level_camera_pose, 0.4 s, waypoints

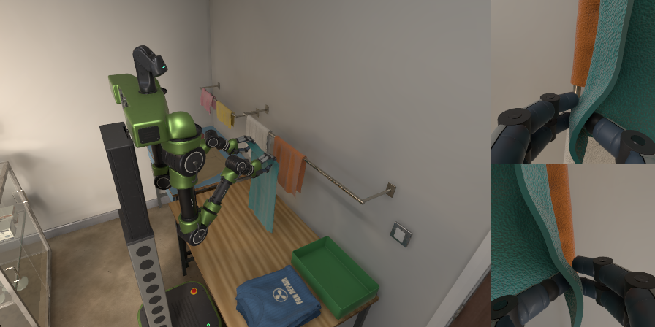R 154 764 1230, 79 -5 61, -4 -100 -2, 0, tips 0 -6 141, 12 8 144, -12 8 144. L 56 765 1412, 94 -5 34, 4 100 2, 0, tips 0 7 146, 12 -3 146, -12 -6 148. Base. Camera 1349, 1 54 84, 100 -3 0
R539691558579495561496400498000t500500500i500500500m500500500 L514691603594495534504600502000t500500500i500500500m500500500 B500500500

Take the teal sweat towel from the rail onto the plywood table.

R520726547575530559526405514000t500523486i500480490m500480490 L496726593590529532474596486000t500465475i500526484m500530481
